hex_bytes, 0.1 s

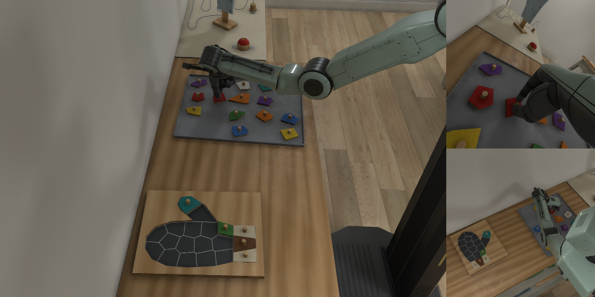R -5 1008 1338, 0 100 2, 34 -2 94, 1, tips 20 42 148, 22 71 150, 8 53 90, -13 49 80. Base. Camera 1046, 1 70 72, 100 -1 0

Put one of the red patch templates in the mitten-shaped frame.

8027FE817800800800FD78017E880080082A801800800800800800800800800800
